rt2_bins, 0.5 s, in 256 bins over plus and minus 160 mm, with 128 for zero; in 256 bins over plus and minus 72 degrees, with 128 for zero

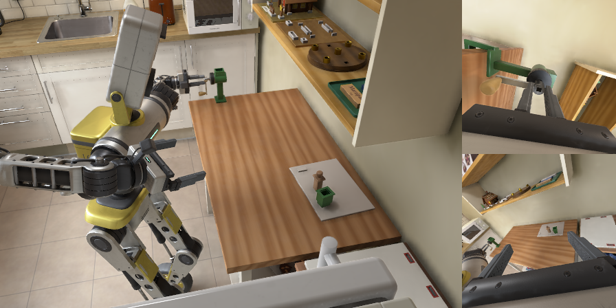R 323 -225 1292, 50 81 -30, 80 -56 -20, 110. L -15 782 950, 89 46 1, -3 4 100, 22. Base. Camera 631 -864 1854, -23 75 -62, 96 28 -2

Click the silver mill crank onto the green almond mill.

0 128 128 128 128 128 128 0 134 131 128 128 128 128 227 128 128 128
